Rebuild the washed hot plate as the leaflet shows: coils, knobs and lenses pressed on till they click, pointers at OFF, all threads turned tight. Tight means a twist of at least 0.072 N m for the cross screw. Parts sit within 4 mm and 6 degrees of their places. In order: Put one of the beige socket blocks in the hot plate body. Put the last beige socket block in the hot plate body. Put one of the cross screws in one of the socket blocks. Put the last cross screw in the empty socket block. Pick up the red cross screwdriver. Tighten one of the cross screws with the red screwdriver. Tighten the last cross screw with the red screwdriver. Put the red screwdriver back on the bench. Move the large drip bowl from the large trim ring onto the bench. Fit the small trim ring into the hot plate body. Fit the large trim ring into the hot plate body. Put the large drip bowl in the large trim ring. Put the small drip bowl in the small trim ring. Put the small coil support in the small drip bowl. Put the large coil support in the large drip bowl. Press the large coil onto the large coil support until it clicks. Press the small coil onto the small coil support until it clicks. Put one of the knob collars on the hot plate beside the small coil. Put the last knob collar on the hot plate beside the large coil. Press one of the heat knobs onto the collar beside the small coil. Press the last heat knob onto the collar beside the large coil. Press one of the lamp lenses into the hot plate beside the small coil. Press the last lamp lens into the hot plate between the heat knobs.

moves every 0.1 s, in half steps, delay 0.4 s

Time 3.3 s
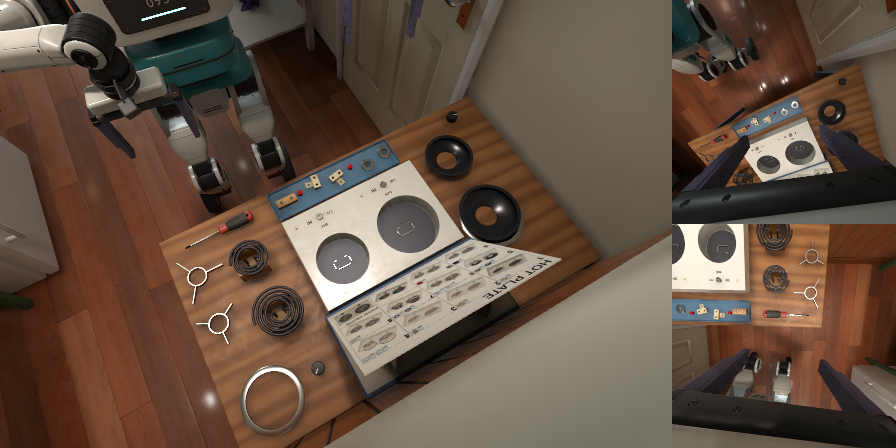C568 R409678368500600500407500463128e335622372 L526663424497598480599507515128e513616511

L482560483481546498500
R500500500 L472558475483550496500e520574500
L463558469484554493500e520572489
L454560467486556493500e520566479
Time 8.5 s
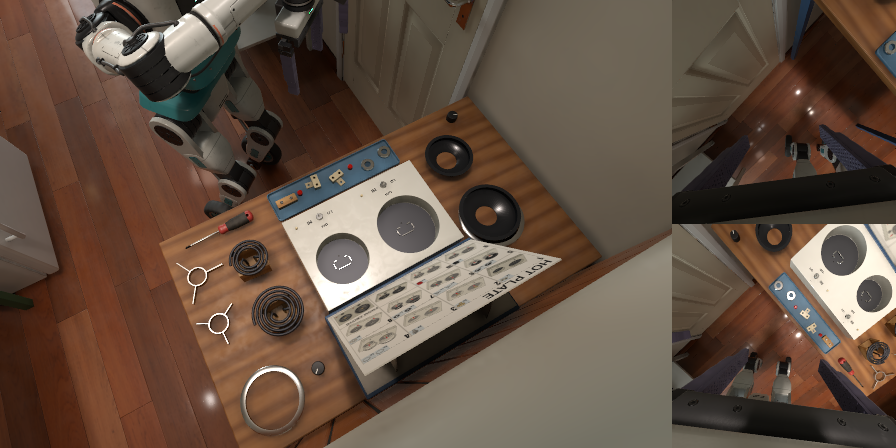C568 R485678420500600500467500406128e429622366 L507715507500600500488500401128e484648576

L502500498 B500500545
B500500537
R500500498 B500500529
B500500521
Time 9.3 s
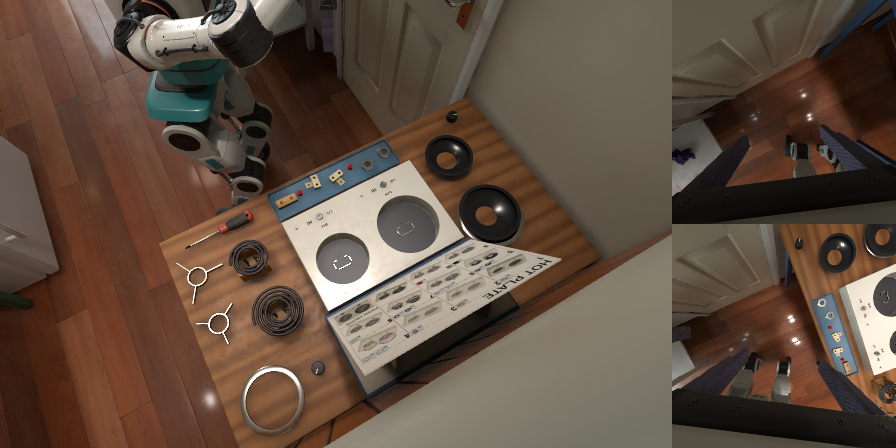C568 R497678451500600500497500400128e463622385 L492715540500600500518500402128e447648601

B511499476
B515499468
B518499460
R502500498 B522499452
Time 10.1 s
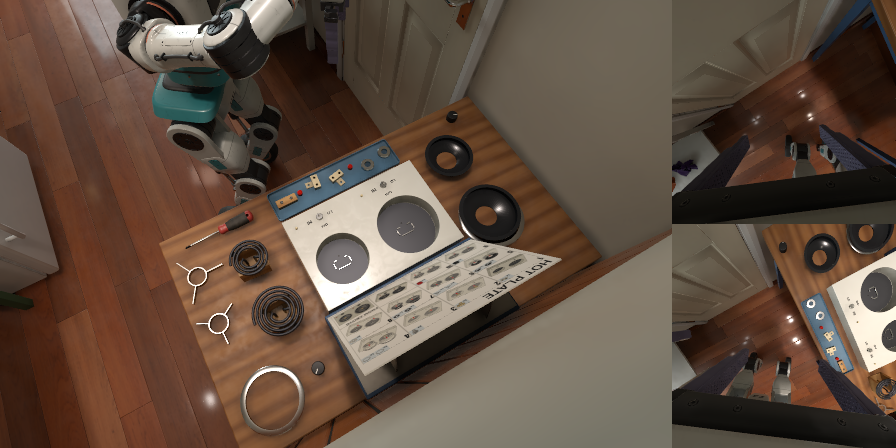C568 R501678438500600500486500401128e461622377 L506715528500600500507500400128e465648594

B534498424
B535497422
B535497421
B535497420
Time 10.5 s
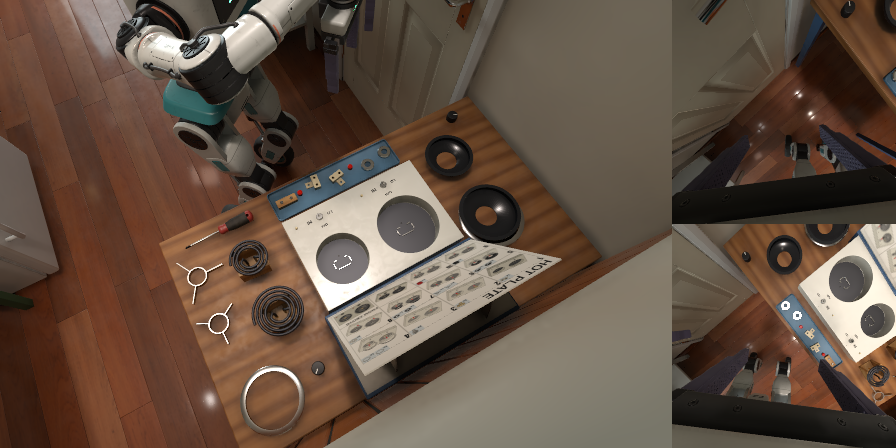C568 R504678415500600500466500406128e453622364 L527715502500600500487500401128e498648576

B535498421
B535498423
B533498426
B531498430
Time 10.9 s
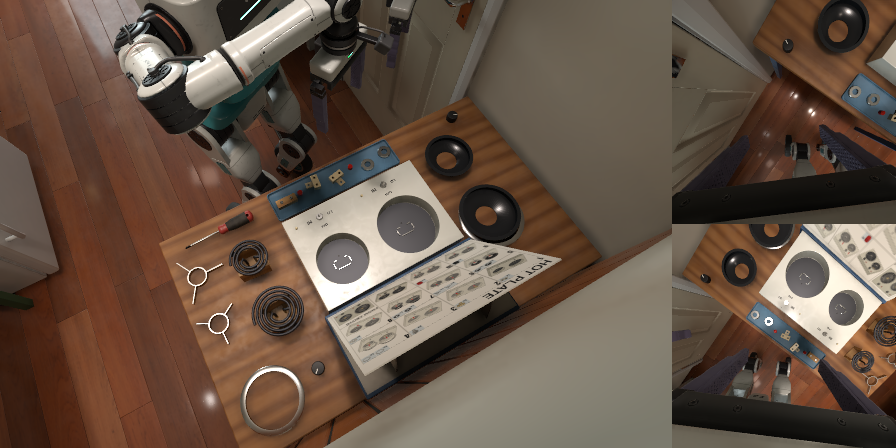C568 R502678387500600500445500417128e440622350 L545715466500600500464500407128e534648545

R498500500 B529498435
B527498441
B524499447
B520499455
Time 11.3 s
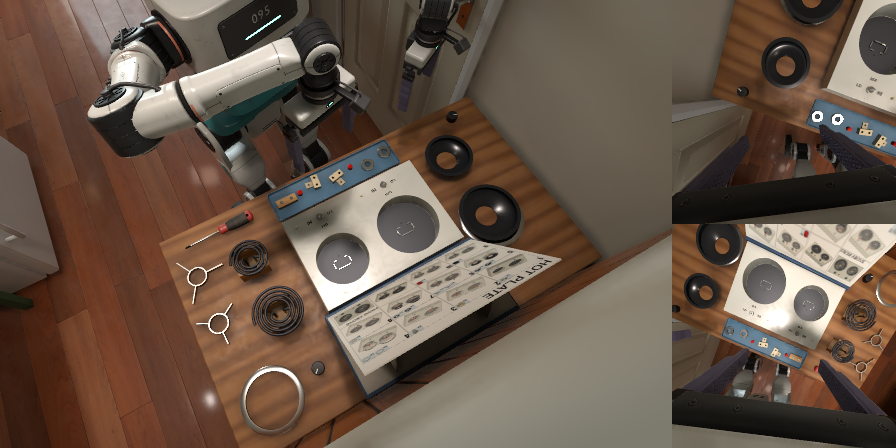C568 R493678361500600500427500432128e424622340 L553715428500600500443500418128e562648507

B516499463
B512500472
R500500502 L500500502 B509500481
B505500490
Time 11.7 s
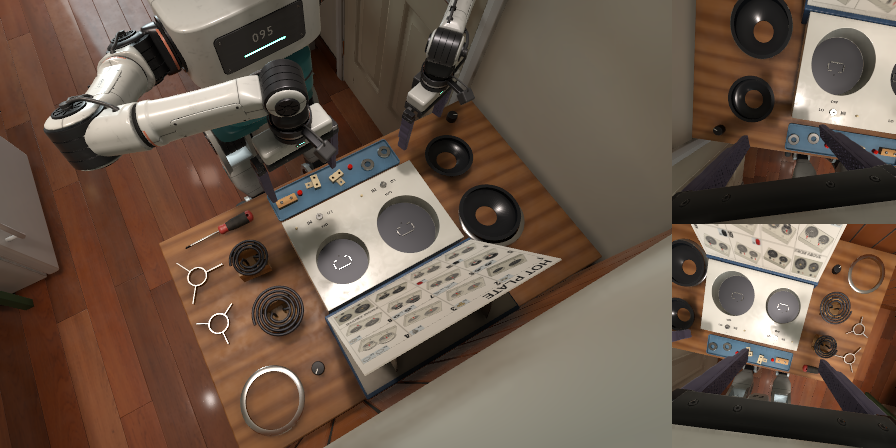C568 R482678344500600500416500446128e410622334 L553715398500600500430500429128e576648473

R502500502 L501500504
hold
hold
hold
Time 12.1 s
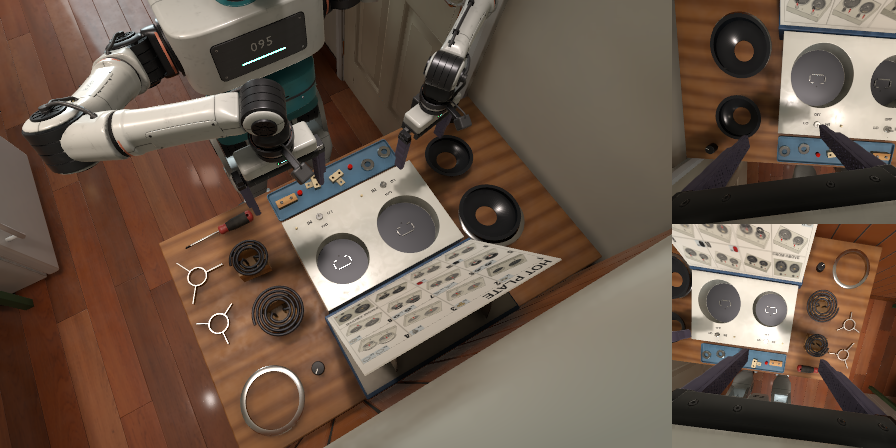C568 R477678336500600500412500453128e402622333 L552715385500600500424500435128e581648455

L500500498
hold
hold
R503522516500502500471
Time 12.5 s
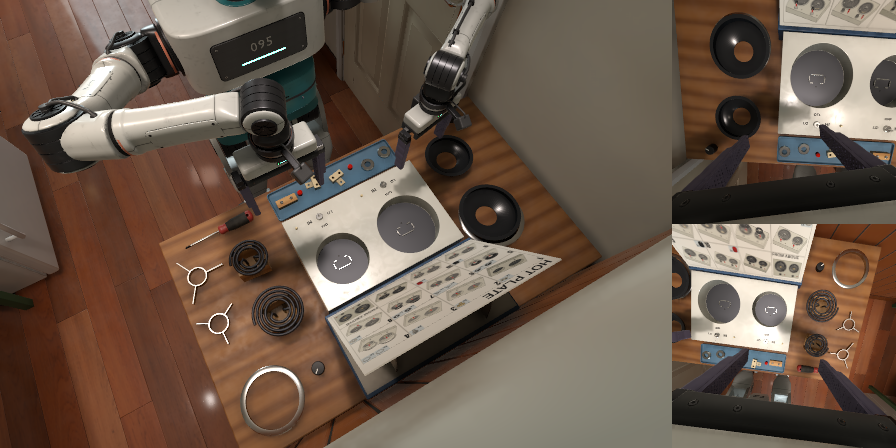C568 R477678337500600500412500453128e403622333 L552715386500600500424500435128e581648456

R505548532500504500460
R508568545500504500460
R509576551500504500460
R510580555500504500460
R508582556502504500462e523520495
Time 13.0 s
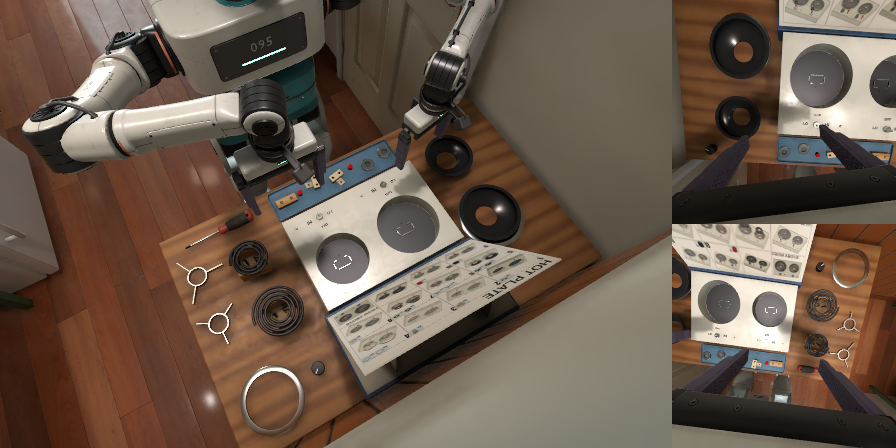C568 R477680338500600500412500453128e403623333 L552714386500600500424500435128e581648455

R508582556
R510580555500502500460
R510580555500504500462
R510580555500504498477
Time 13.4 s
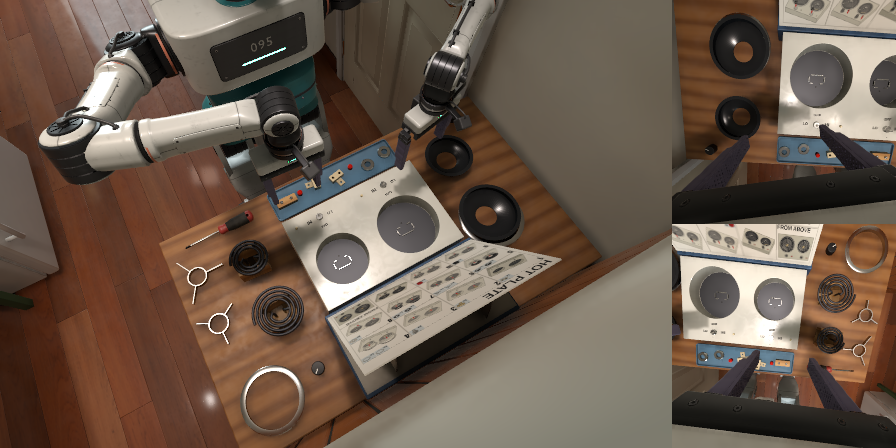C568 R479696349500600499410499456088e406628331 L552715386500600500424500435128e581648455

R508580556500504498500
R508580556
R510580555502504500500e554532511
R510580555502504500500e554536513
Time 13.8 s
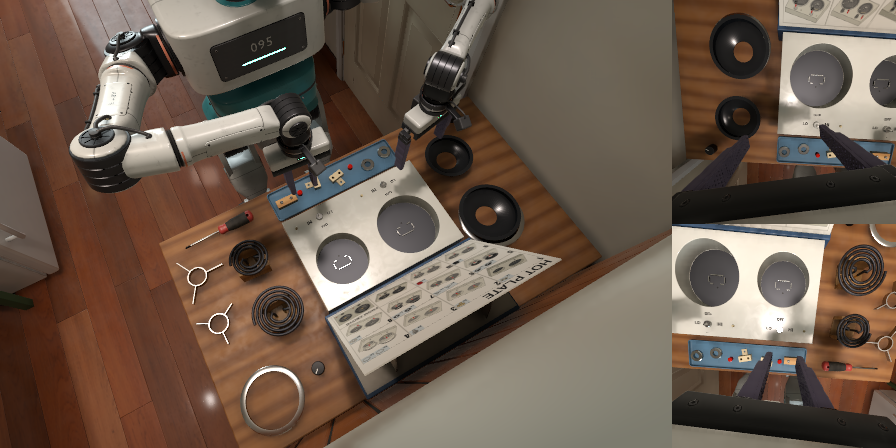C568 R481715361499600500409499458037e414633330 L552715386500600500424500435128e581648455

R509576551500504500500
R508570547
R506554538500502498500
R504536526502504498500
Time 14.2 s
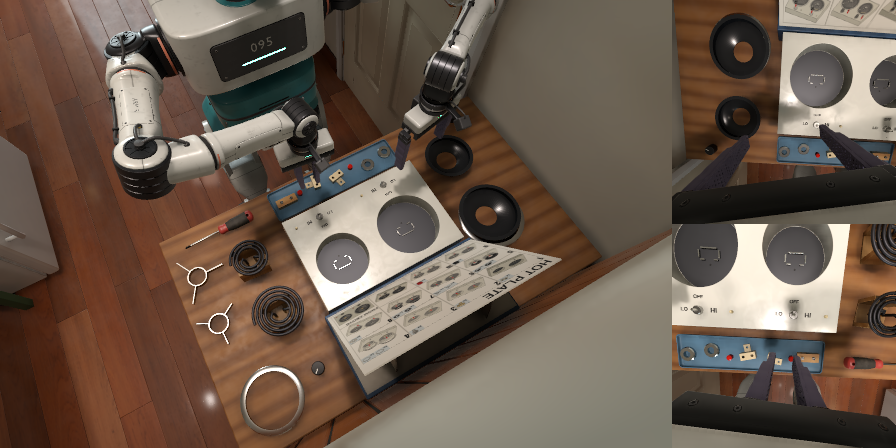C568 R483733373500600500408500461031e425641332 L552715386500600500424500435128e581648455

R503518512
R501506504500500500500
hold
hold
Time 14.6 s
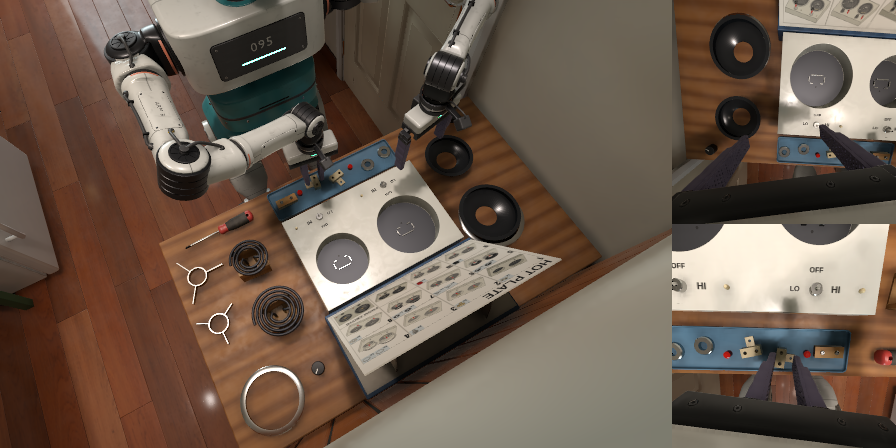C568 R484748384500600500407499463031e436650335 L552715386500600500424500435128e581648455

hold
R500510500
R500520500
R500524500
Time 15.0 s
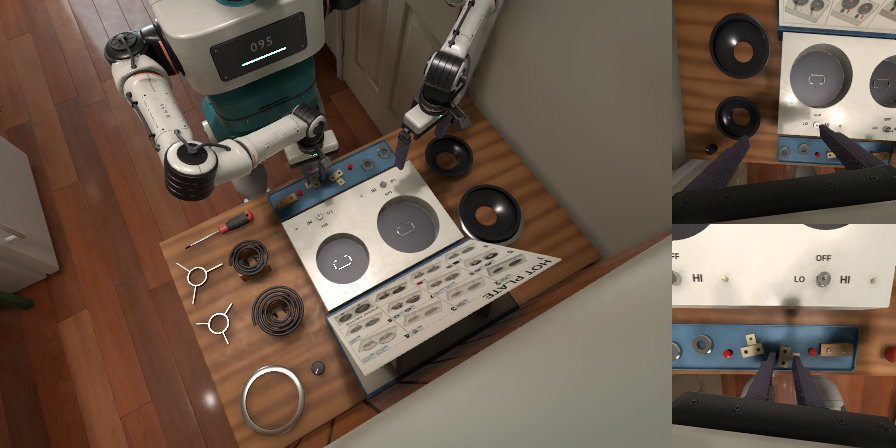C568 R484750386500600500407500464031e437652336 L552715386500600500424500435128e581648455

R500522500
R500514500
R500506500500500500495
hold
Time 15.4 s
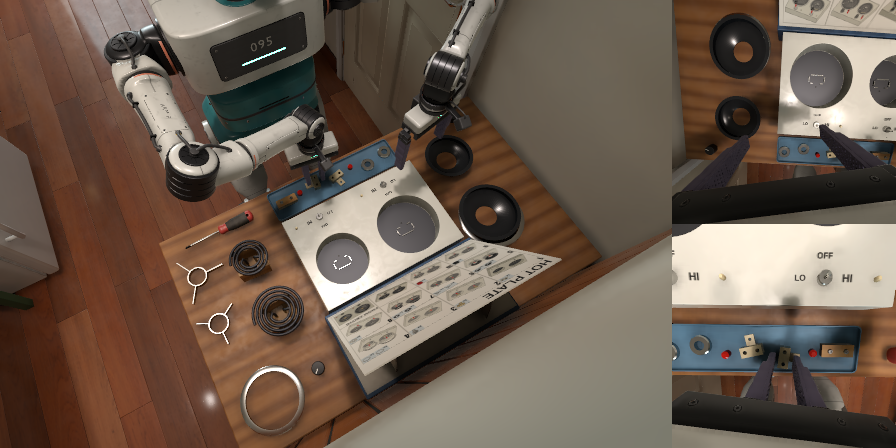C568 R484753386500600500407500464031e438654336 L552715386500600500424500435128e581648455

R500502502
hold
R500500500500500500495
hold
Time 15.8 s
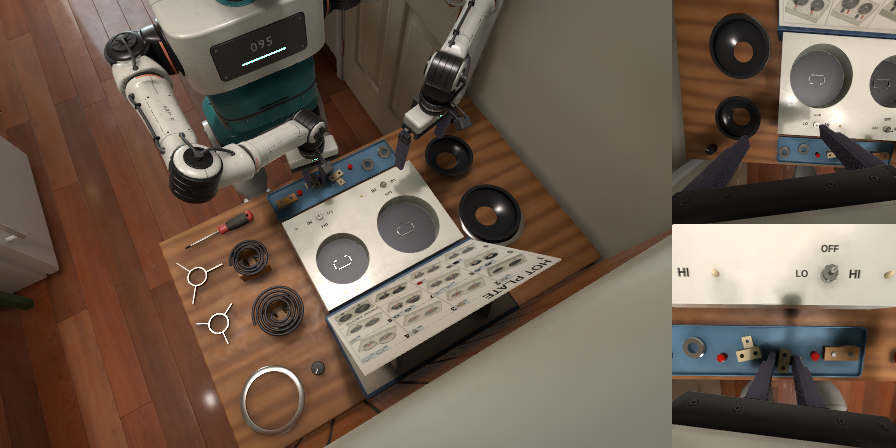C568 R484756385500600500407500464031e438655336 L552715386500600500424500435128e581648455

R500500500500500500495
R500500500
R500498500
R500486500
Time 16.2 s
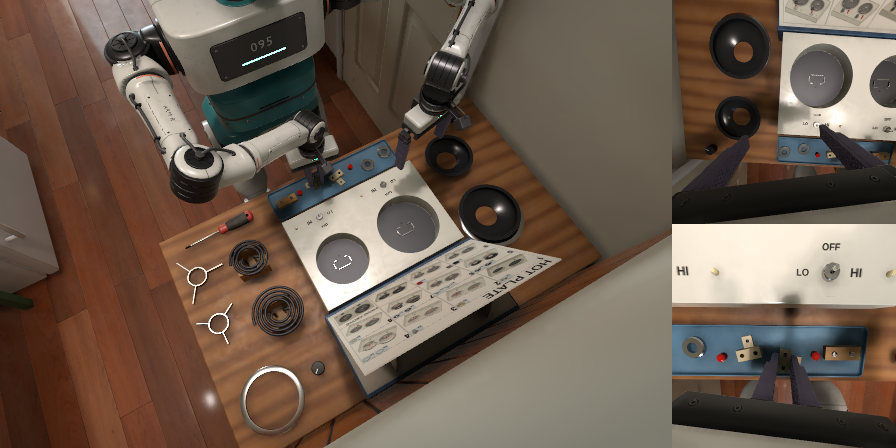C568 R485756386500600500407500464021e438655336 L552715386500600500424500435128e581648455

R502470498500502500495
R503446487500514500500
R506426472500530502500
R514426450503542503500
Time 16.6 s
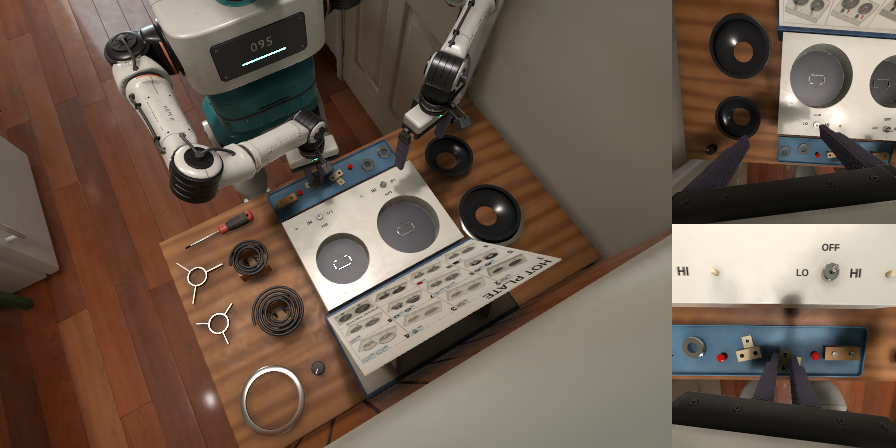C568 R484755386500600500407500464020e438655336 L552715386500600500424500435128e581648455

R523436427503550503500 L496502501500500500495
R528450412501556504500 L476514501
R528464404501556504500 L452526504
R530476401501556504500e487490497 L432538507500500500495
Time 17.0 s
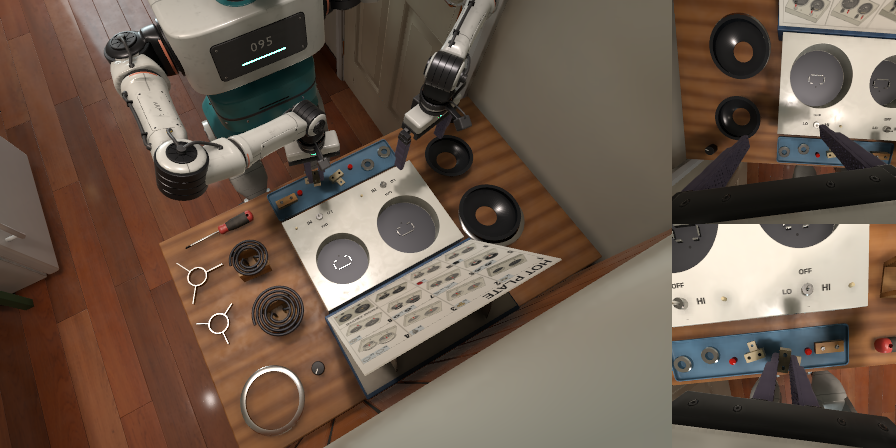C568 R486742381499600500402500479019e435649335 L552714386500600500424500435128e581648455

R529484398499556504500 L420544507
R531492397497556505500 L416548508500500500495
R529500400497558505500 L415548506
R529510400497560505500 L415550506500500502495e486514437
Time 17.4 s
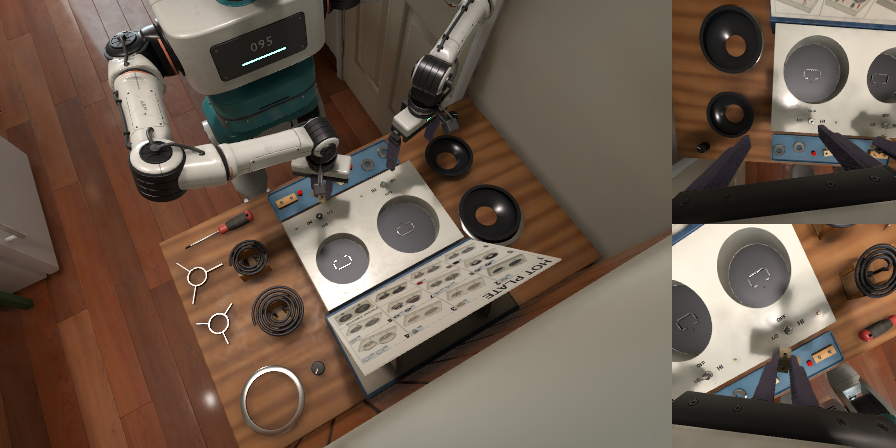C568 R492732362497600503402496521019e428644332 L545718387500600500424500435118e581649453

R530522403497560505500 L416552508
R524536421497556505500 L418554508500500502495
R517548445497548505500 L420554507
R510556469497528503500 L424554506498500500495
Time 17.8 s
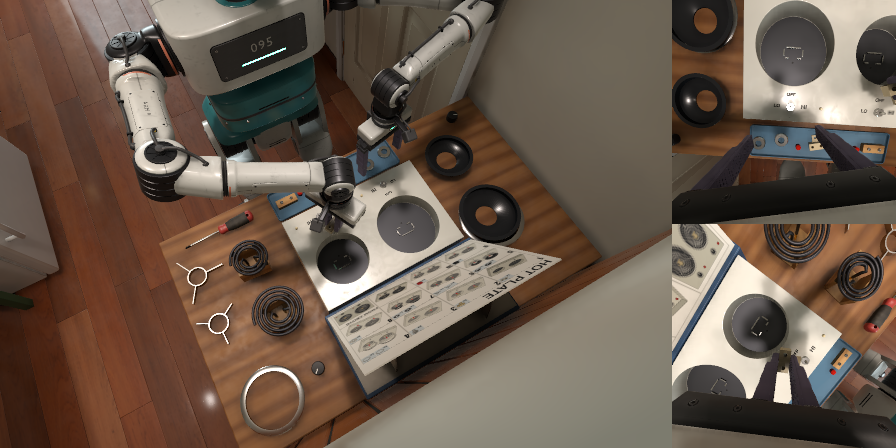C568 R499731339494600505421493561019e429645332 L526729388501600500424500435108e580652442

R504558491 L434552506
R500546500498500498500 L454544504500500502495
R500528502 L474532502
R500514500 L488518501500500500495
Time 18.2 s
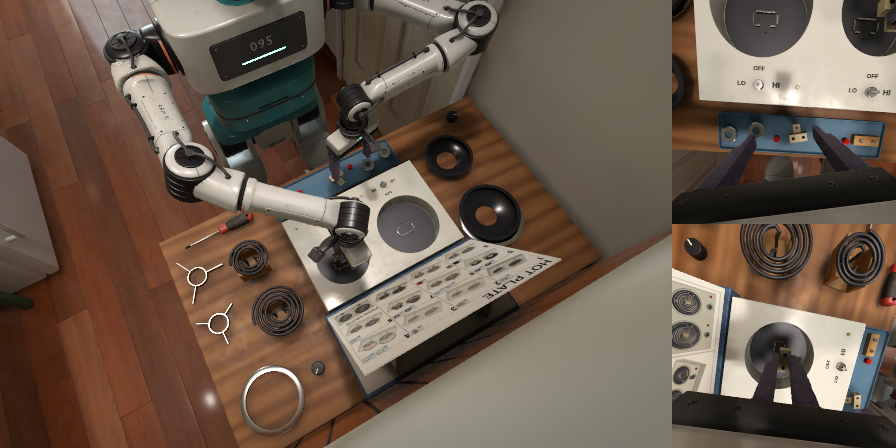C568 R503739324492599507451490587019e437652335 L508741389500600500424500435098e574658426

hold
L500500500498500500495
hold
L500500500500500500495
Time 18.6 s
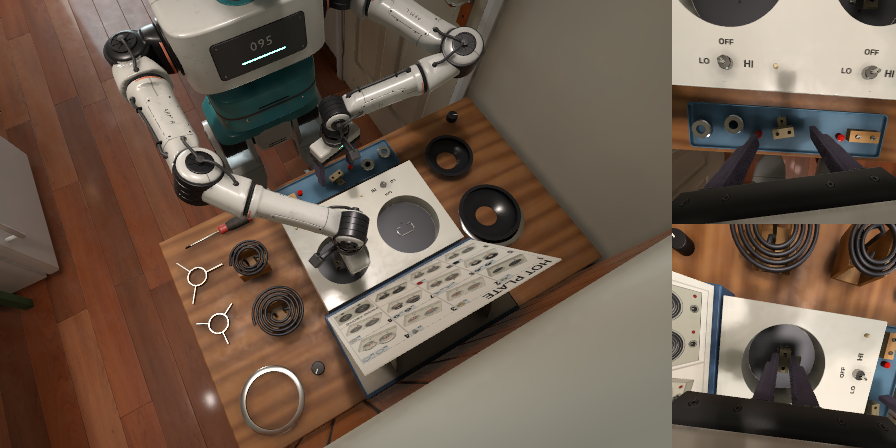C568 R503748324492600506452491588019e439658336 L499750390500600500424500435088e568666416

R500500500
L500500500500500500495
hold
L500500500500500500495
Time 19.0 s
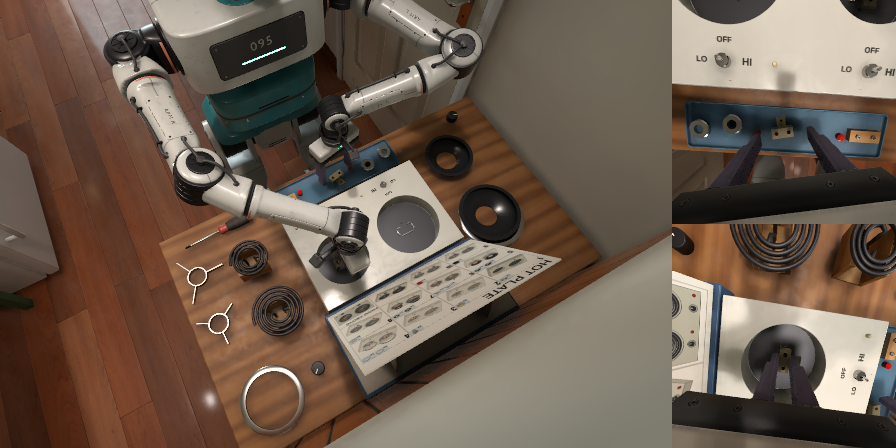C568 R503748324493600506452491587019e439659337 L499750390500600500424500434078e567666416

hold
R500506502 L500500500500500500495
R501512504
R500512502 L500500500500500500495
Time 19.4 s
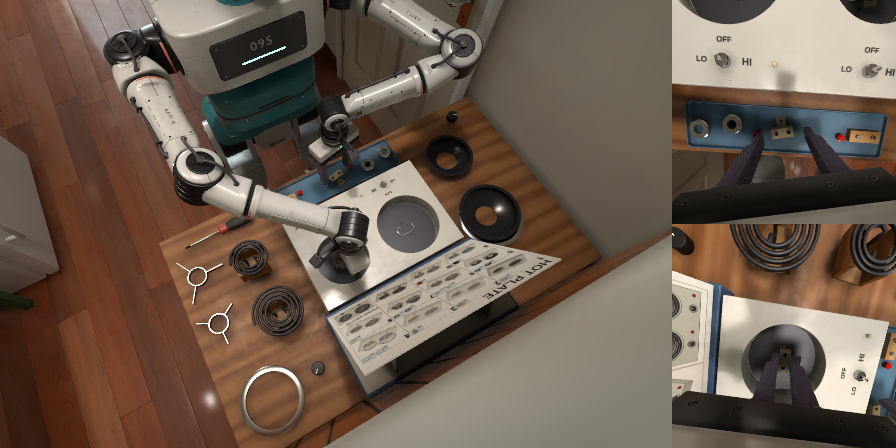C568 R503748324493600506452491587019e439659337 L499750390500600500424500434068e567666416

R502508500
R506506499502500500500 L500500500500500500494
R508502498500500500500
R506504499494500493500
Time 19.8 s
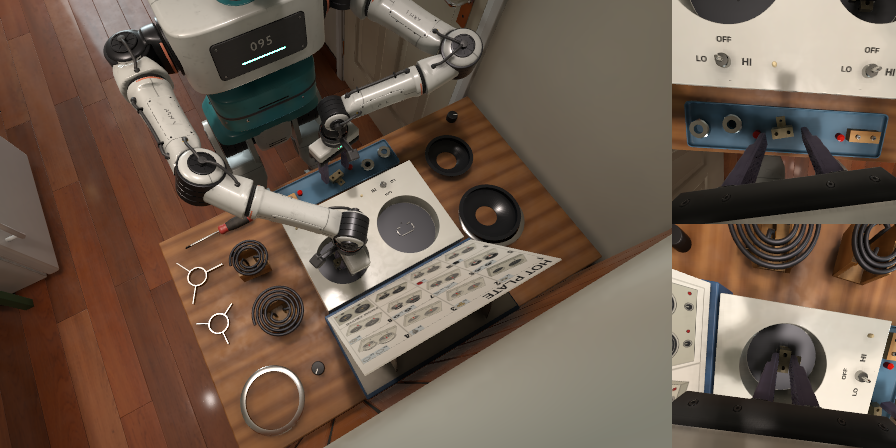C568 R504750324492600506452491587019e439659337 L499750390500600500424500434058e567666416

R502506500489500486500
R500504500491500488500
R498504500
R498504500 L502500500
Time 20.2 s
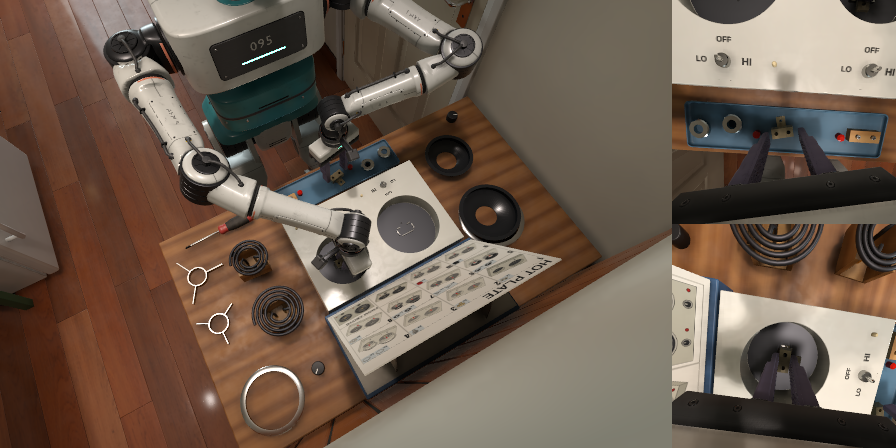C568 R504751324494600504452493587019e439660337 L499750390500600500424500434052e567666416

R498502500500500500500
hold
hold
L502510502
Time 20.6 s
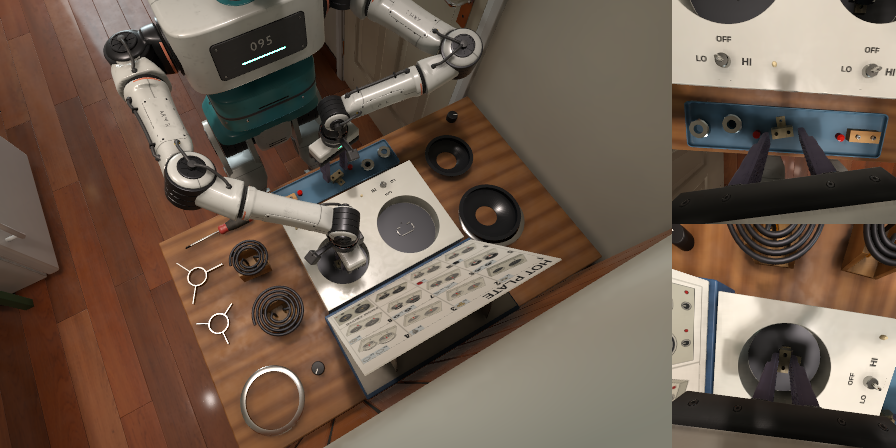C568 R504752324499600500452499588019e435658334 L499750390500600500424500434052e567666416

L504520501
L502524502
L500522500e497506497
L500514500
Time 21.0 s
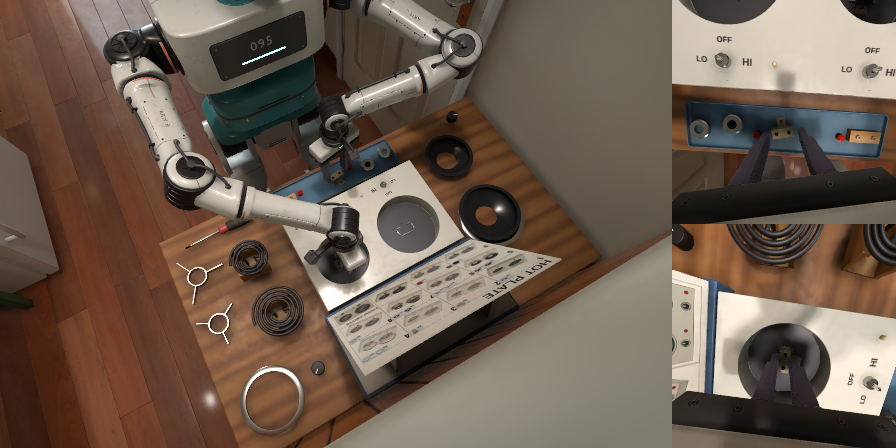C568 R504752324500600500452500588019e435658334 L499751390500600500424500434052e568667416

R500502500500500500510 L502506500500500500495
R500502500500500500507 L500502500
hold
hold
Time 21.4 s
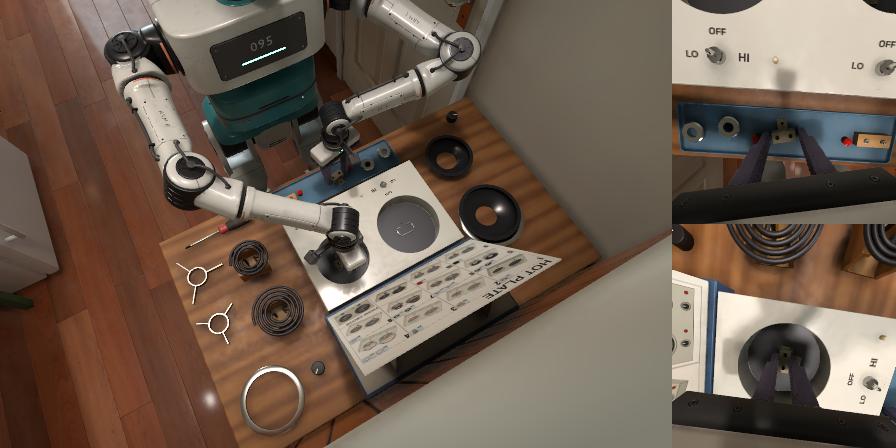C568 R504752324500600500452500588019e434659334 L499755390500600500424500435052e567668416

L500500500500500500495
hold
L500500500500500500495
hold
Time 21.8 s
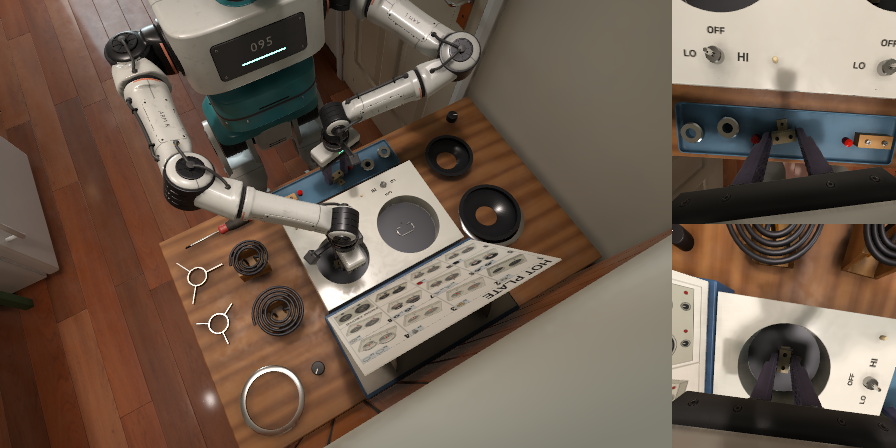C568 R504752324500600500452500588026e434659334 L499756390500600500424500434047e567669416

R500496500 L500498500500500500495
R500482500 L500486500
R500464500 L502472498500496500504
R500450500 L507452494502474500500
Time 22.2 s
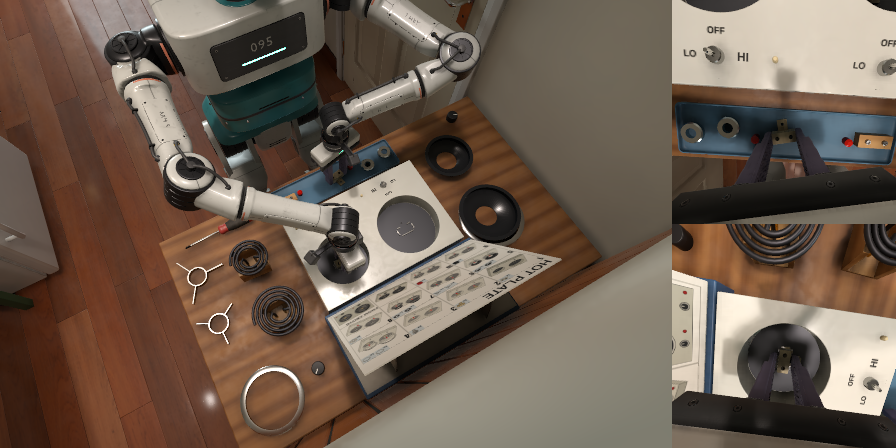C568 R504752324500600500452500588026e434659334 L499756390500600500424500434041e567669416

R498444500500496500497 L514436489502452502500
R490448508500474500500 L524438478502438502500
R480456521500450500500e477468491 L534448470502432502500
R468468533500436502500e465468489 L539458465502428502500
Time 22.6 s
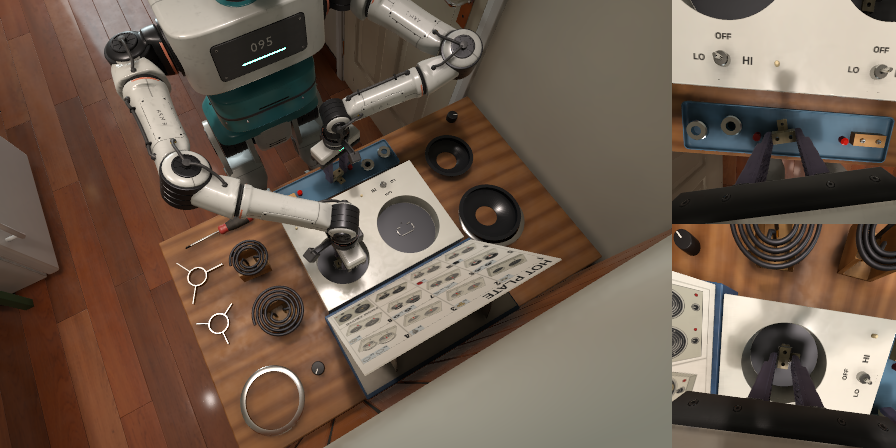C568 R504747324500600500452500588026e434656334 L500751390500600500427500432041e568667416

R456476544502430502500e458474487 L543466460502428500500
R451482549502428502500 L544474460504430499500
R448488552500428500497 L544478458502430500500
R447494557500428500500 L548482457502428500500e504488507
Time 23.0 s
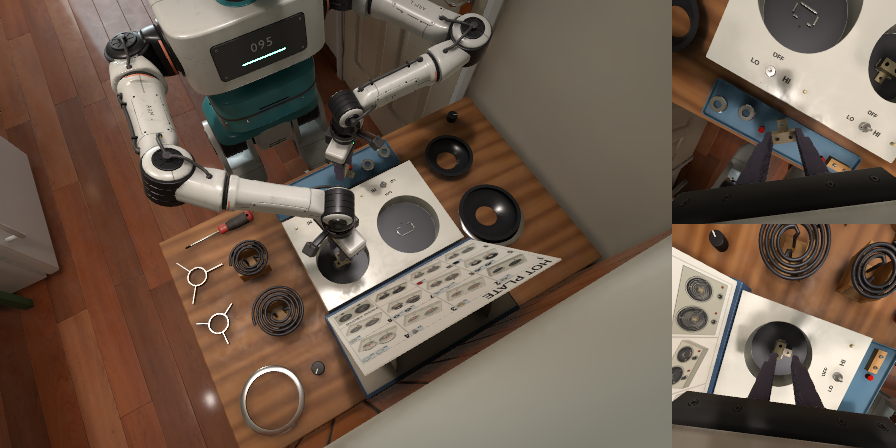C568 R501736327500600500431501572023e430649332 L506739385498600501467501406041e571661420

R445496557500428502500 L548486457504428499500e503486503
R445500557502428502500 L548490457504430499500
R445504557502428502500 L548494457502430500500
R445508557500428502500e472496496 L548496455502430500500
